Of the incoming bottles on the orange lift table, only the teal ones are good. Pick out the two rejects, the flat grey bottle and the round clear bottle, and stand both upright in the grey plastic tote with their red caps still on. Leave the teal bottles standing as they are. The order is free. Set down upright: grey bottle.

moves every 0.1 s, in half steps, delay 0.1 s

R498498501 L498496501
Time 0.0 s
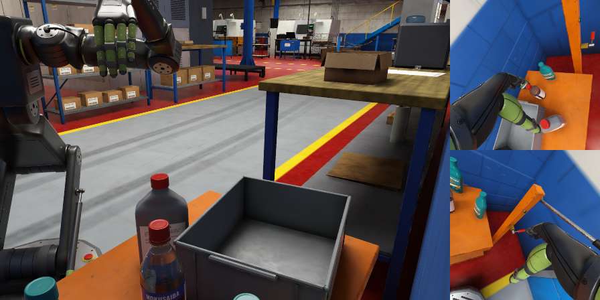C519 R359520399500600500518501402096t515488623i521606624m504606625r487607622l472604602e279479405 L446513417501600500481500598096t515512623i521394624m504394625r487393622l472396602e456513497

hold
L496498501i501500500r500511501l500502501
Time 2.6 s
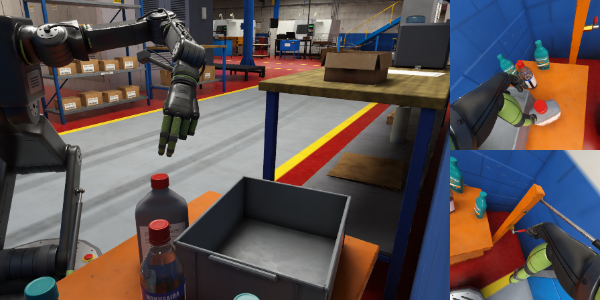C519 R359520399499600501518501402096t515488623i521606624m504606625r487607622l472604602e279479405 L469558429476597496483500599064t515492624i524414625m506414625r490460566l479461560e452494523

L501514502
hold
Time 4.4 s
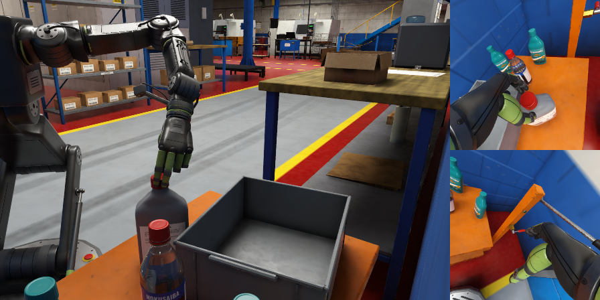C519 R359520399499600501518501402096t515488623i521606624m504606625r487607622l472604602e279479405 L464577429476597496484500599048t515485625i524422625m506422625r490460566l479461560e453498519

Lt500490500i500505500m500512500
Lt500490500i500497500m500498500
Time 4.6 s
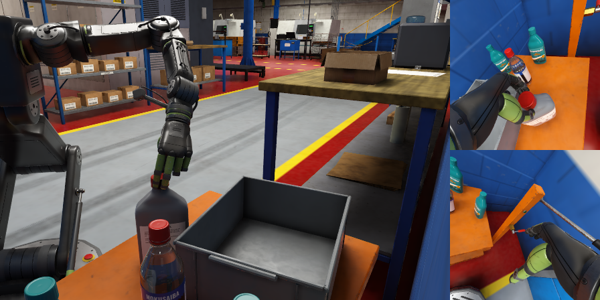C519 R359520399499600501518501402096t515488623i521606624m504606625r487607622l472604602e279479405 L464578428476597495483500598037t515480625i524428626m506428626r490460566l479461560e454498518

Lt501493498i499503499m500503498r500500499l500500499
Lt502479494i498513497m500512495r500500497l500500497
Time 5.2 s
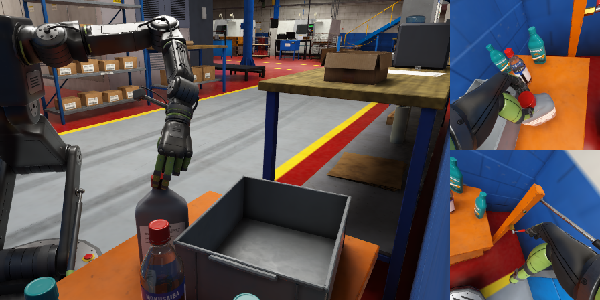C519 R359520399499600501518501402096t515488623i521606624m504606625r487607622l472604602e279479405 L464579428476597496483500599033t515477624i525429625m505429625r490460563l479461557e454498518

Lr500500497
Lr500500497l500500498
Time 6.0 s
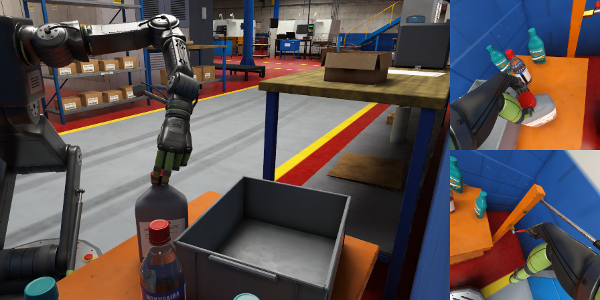C519 R359520399499600501518501402096t515488623i521606624m504606625r487607622l472604602e279479405 L464574429475597497483499599033t515477624i524429625m505429626r490459557l478459552e453497519

L499376498r500499499
L500378500t505460483i497522493r499499499
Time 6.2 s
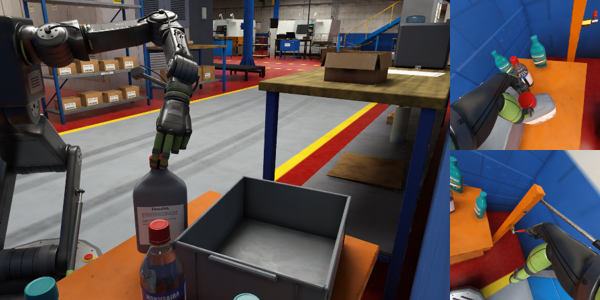C519 R359520399499600501518501402096t515488623i521606624m504606625r487607622l472604602e279479405 L464563429476597496483500599033t513477624i524429625m506429625r490458557l478458551e452494522

L500388500500502500500
L500400500
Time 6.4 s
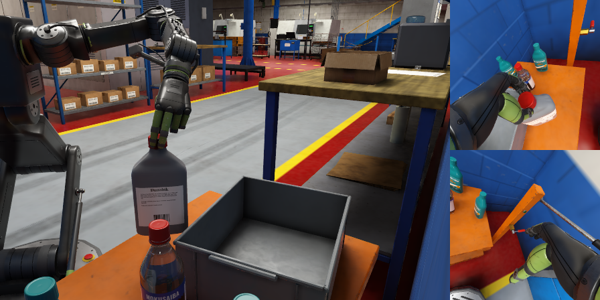C519 R359520399500600501518501402096t515488623i521606624m504606625r487607622l472604602e279479405 L464551429476597496483500599033t513477624i524430625m506429626r490458556l478458551e451491524

L498420501
L498440501
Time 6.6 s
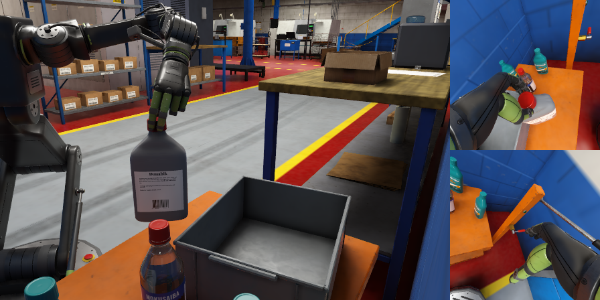C519 R359520399499600501518501402096t515488623i521606624m504606625r487607622l472604602e279479405 L464542429476597496483500599033t513477624i525430625m507429625r490458556l478458551e450490525

L498464501t508460483m499522491r500499500
hold
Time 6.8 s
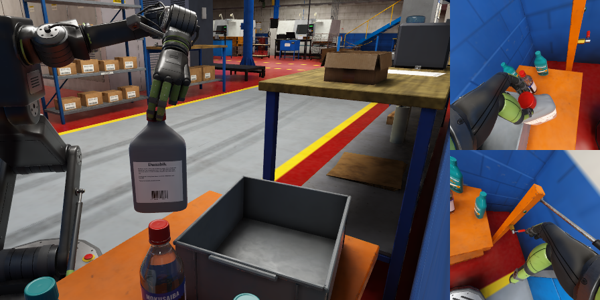C519 R359520399499600501518501402096t515488623i521606624m504606625r487607622l472604602e279479405 L464537429476597496483500599033t513477624i525430625m507429626r490458556l478458551e450490526

hold
hold
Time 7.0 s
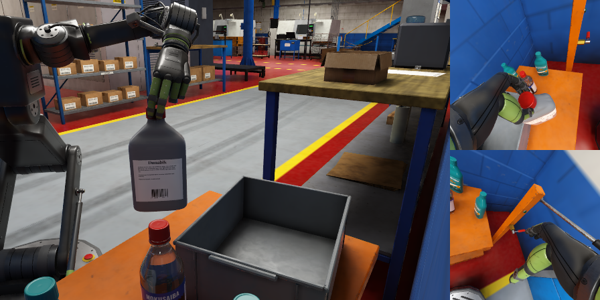C519 R359520399499600501518501402096t515488623i521606624m504606625r487607622l472604602e279479405 L464537429476597496483500599033t514478624i525430625m507429625r490457556l478458551e450490526

hold
hold
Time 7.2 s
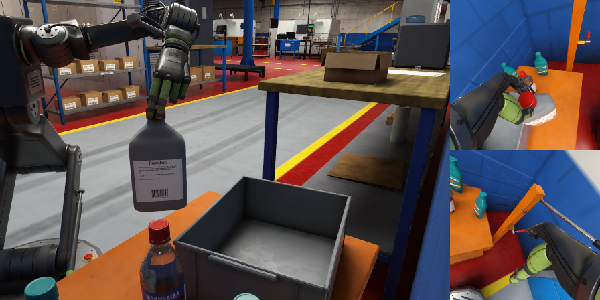C519 R359520399499600501518501402096t515488623i521606624m504606625r487607622l472604602e279479405 L464537429476597496483500599033t515478624i525430625m507429625r490457556l478458551e450490526

hold
hold
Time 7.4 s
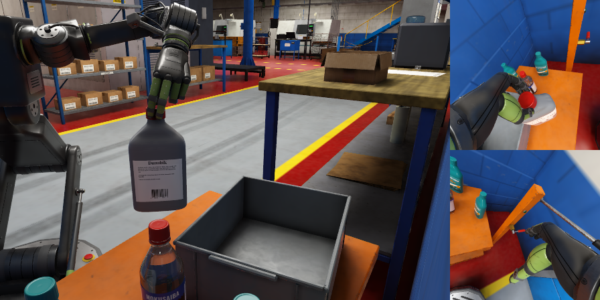C519 R359520399499600501518501402096t515488623i521606624m504606625r487607622l472604602e279479405 L464537428476597496483500599033t515478624i525430625m507429625r490457556l478458551e450490526

hold
L511484503500494500500
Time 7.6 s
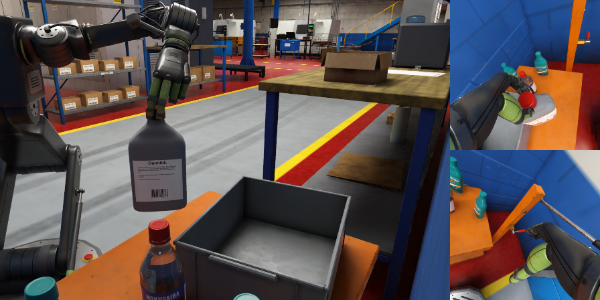C519 R359520399499600501518501402096t515488623i521606624m504606625r487607622l472604602e279479405 L464537428476597496484500599033t515478624i525430625m507429625r490457556l478458551e450490526

L527478504500488500500
L542470507500482500500
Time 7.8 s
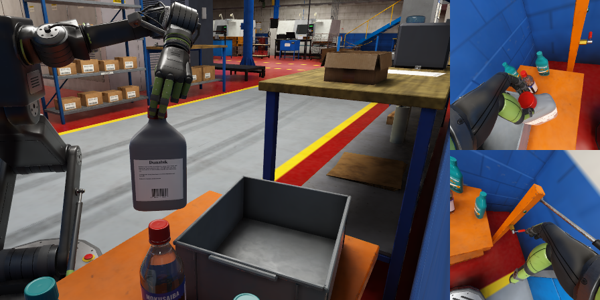C519 R359520399499600501518501402096t515488623i521606624m504606625r487607622l472604602e279479405 L466537429476597496481500598033t515478624i525430625m507429626r490457556l478458551e450490526

L555466507499476498500
L570462509499470498500
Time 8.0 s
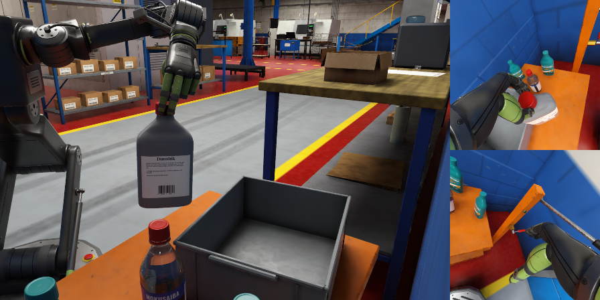C519 R359520399499600501518501402096t515488623i521606624m504606625r487607622l472604602e279479405 L471534429476597494474500596033t515478624i525430625m507429626r490457556l478458551e450490526

L581462510500466500500
L587466510500464500500
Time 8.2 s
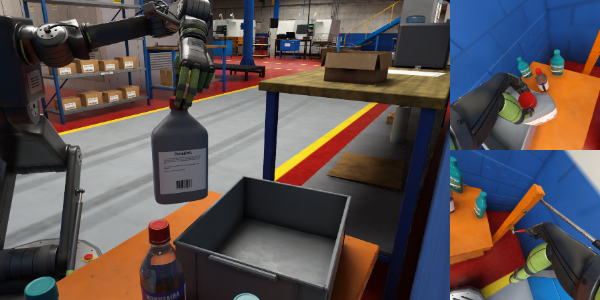C519 R359520399499600501518501402096t515488623i521606624m504606625r487607622l472604602e279479405 L479531430477597491462500593033t515478624i525430625m507429625r490457556l478458551e450489525

L587474510499462498500
L587484510499462498500
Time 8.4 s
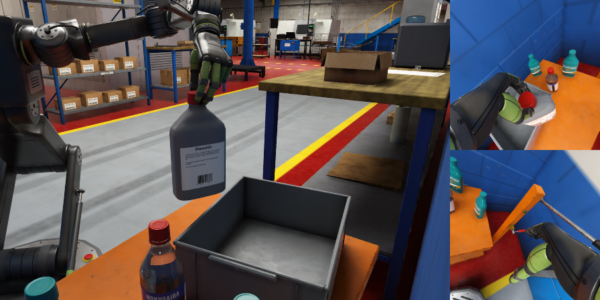C519 R359520399499600501518501402096t515488623i521606624m504606625r487607622l472604602e279479405 L489529431478597488450499587033t515478624i525430625m507429625r490457556l478458551e451490523

L587494510499462498500
L589506509499462498500
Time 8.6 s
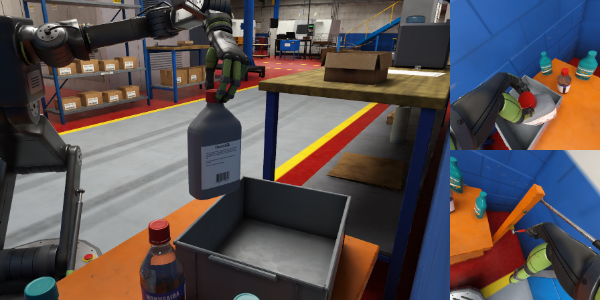C519 R359520399499600501518501402096t515488623i521606624m504606625r487607622l472604602e279479405 L499528431480597485439500579033t515478624i525430625m507429625r490457556l478458551e451490521

L587520510499462498500
L587534508499462498500t507460483
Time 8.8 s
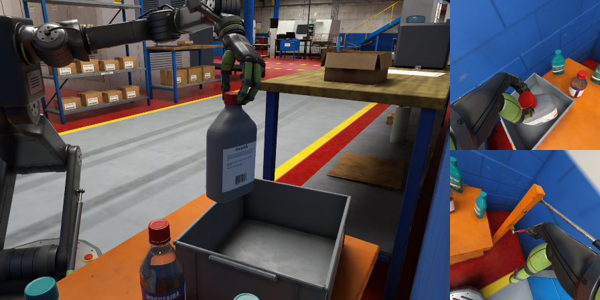C519 R359520399499600501518501402096t515488623i521606624m504606625r487607622l472604602e279479405 L509531432483597482428500569033t515478624i525430625m507429625r490457556l478458551e453493518

L584546506501462497500
L576560507501464497500
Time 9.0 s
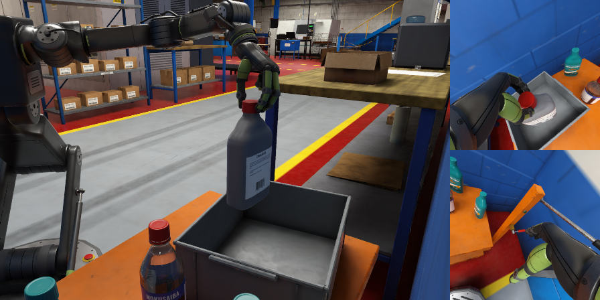C519 R359520399499600501518501402096t515488623i521606624m504606625r487607622l472604602e279479405 L519536433485597480419500559033t516478624i525430625m507429625r490457556l478458551e454497514

L565572506499464498500
L551580507499464498500
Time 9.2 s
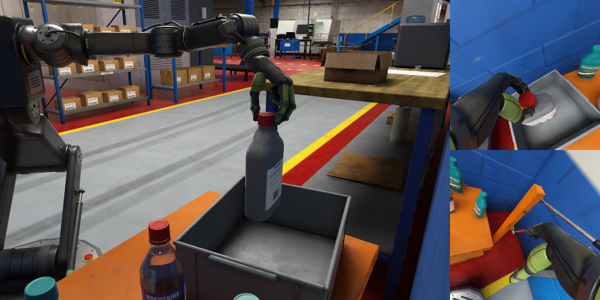C519 R359520399499600501518501402096t515488623i521606624m504606625r487607622l472604602e279479405 L527544433488597478412500547033t516478624i525430625m507430625r490457556l478458551e456504509

L535586505499466498500
L523590505501468497500
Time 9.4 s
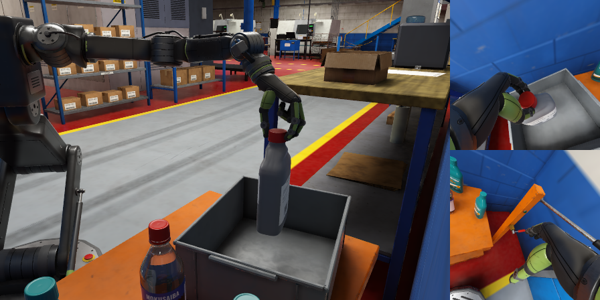C519 R359520399499600501518501402096t515488623i521606624m504606625r487607622l472604602e279479405 L533554433491597477406499535033t517478624i525430625m507430625r490457556l478458551e456510505

L511588503501472497500
L503572501499478498500
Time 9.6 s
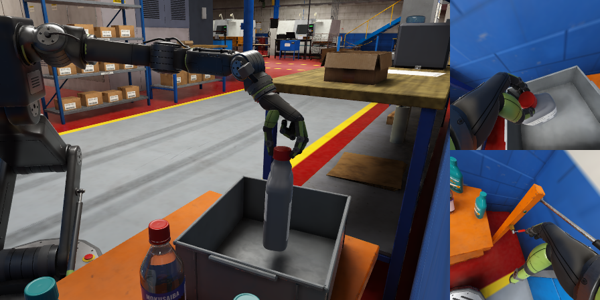C519 R359520399499600501518501402096t515488623i521606624m504606625r487607622l472604602e279479404 L535565434494597476403499524033t517478624i525430625m507430625r490457556l478458551e456514502

L497552503499484498500
L495530504499490498500
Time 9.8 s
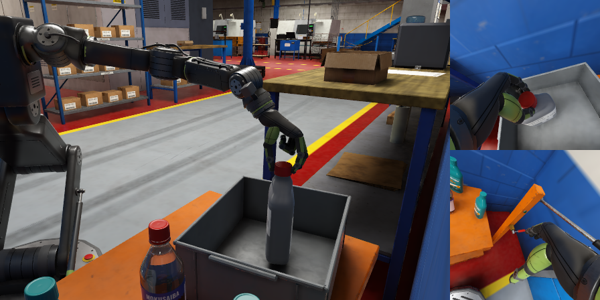C519 R359520399499600501518501402096t515488623i521606624m504606625r487607622l472604602e279479405 L536573433496597476401500517033t517478624i525430625m507430625r490457556l478458551e456518500

L494516502499494498500
L496504506502496499500
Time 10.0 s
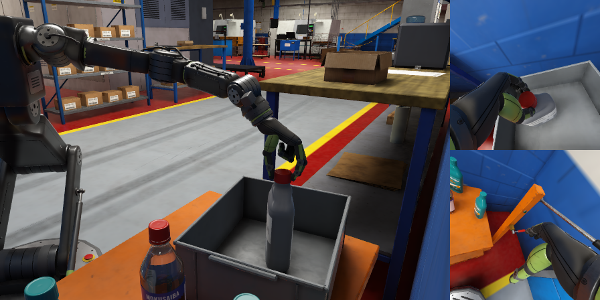C519 R359520399499600501518501402096t515488623i521606624m504606625r487607622l472604602e279479405 L536576433497597475401501514033t518478624i525430625m507430625r490457556l478458551e455520500

hold
L495504504t502460483m499520491
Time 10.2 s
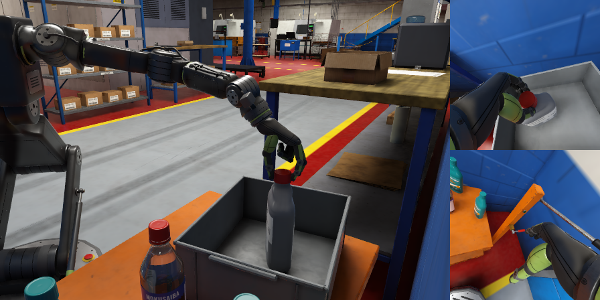C519 R358520399500600501518501402096t515488623i521606624m504606625r487607622l472604602e279479405 L536577433498597475401501512033t518478624i525430625m507430625r490457556l478458551e455521499

hold
hold
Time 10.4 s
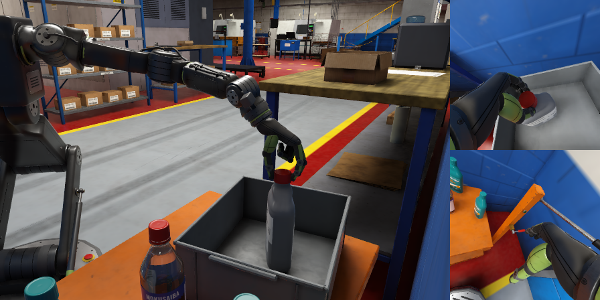C519 R359520399499600501518501402096t515488623i521606624m504606625r487607622l472604602e279479405 L536577433498597475401501512033t518478624i525430625m507430625r490457556l478458551e455521499

L495510504t501469489i497517495m499515494
L495512504t500489498i499506499m500505499
L495510504t500501500i500499500m500499500
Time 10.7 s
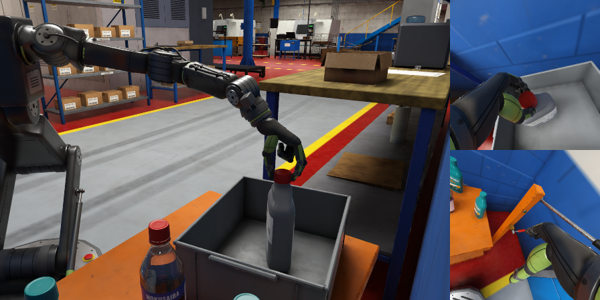C519 R359520399499600501518501402096t515488623i521606624m504606625r487607622l472604602e279479405 L536577433498597475401501512033t518478624i525430625m507430625r490457556l478458551e455521499

L495508504t500503500i500497500m500497500
L495506504t500504500i500495500m500495500
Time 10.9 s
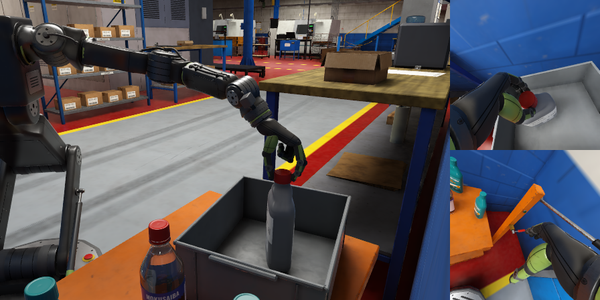C519 R359520399500600501518501402096t515488623i521606624m504606625r487607622l472604602e279479405 L536577433498597475401501512036t519479624i525428625m507429625r490457556l478458551e455521499

L495500504t498513500i499486500m500486500r500502503l501502503
L496480506t497511500i498486500m500489500r500501503l500501503
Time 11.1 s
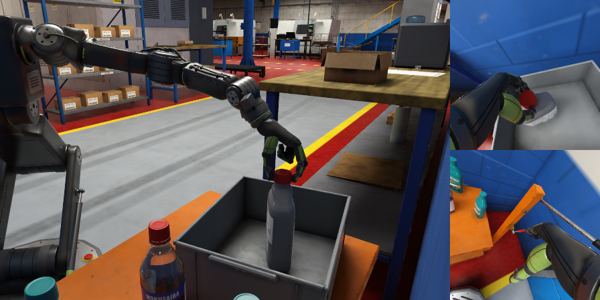C519 R359520399499600501518501402096t515488623i521606624m504606625r487607622l472604602e279479405 L536578434497597476401501512040t519481624i525426625m507427625r490457556l478458551e455522499

L496460508t497506500i499494500m500494500r500502507l500501504
L492448502498502501500t498500500i499501500r500500504l500501502
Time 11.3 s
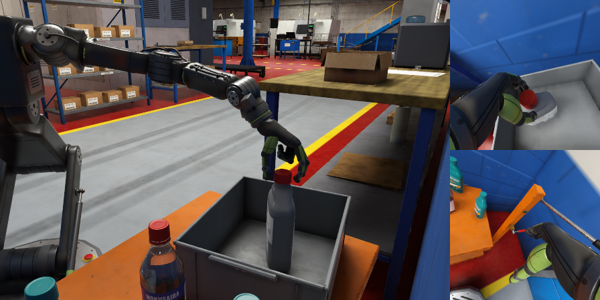C519 R359520399499600501518501402096t515488623i521606624m504606625r487607622l472604602e279479405 L536577434497597476401500512059t517490625i524415626m507417625r490458558l478459553e455521499

L485444492496504501500r500500502l501502504
L476456472494508502500i500502500r500500502
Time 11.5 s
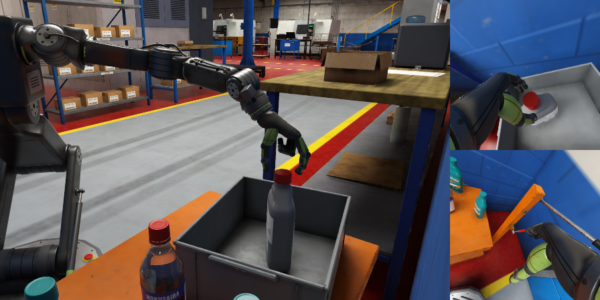C519 R359520399500600501518501402096t515488623i521606624m504606625r487607622l472604602e279479405 L536572434497597475401500513060t516491625i524415626m507417625r490459562l478460555e456518501

L465474450492514502500l501501504
L453488431490518503500r500500502l500500502
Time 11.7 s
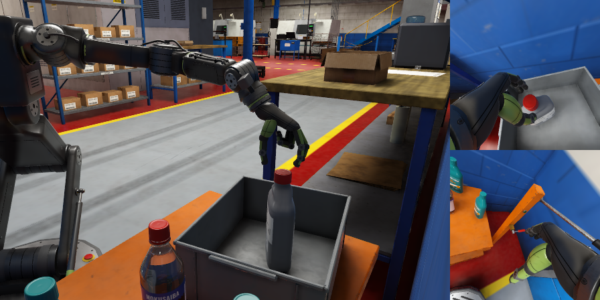C519 R359520399500600501518501402096t515488623i521606624m504606625r487607622l472604602e279479405 L532566430495596473401500517059t515490625i524417626m507417625r490459563l479461558e456517501

L445494421488518502500r500500502
L440496418488518502500
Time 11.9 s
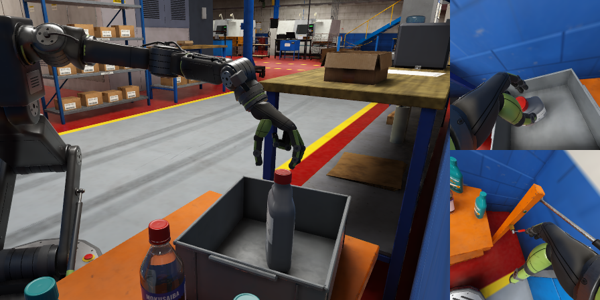C519 R359520399499600501518501402096t515488623i521606624m504606625r487607622l472604602e279479405 L529566424493595471402499522058t515490625i524417626m507417625r490459564l479461559e456518500

L434496420489520504500r500501501
L431494423489520504500
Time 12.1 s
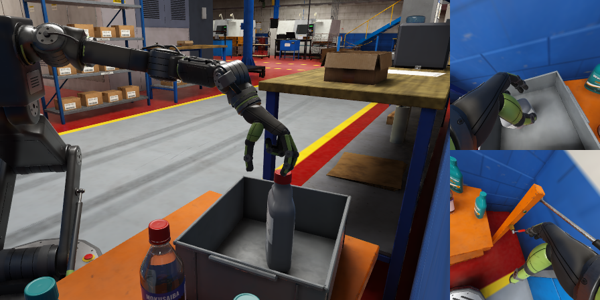C519 R359520399499600501518501402096t515488623i521606624m504606625r487607622l472604602e279479405 L523566415490594468404500528058t515490625i524417626m507417625r490459565l478461559e455520498

L429492429489520504500
L425492432489520506500
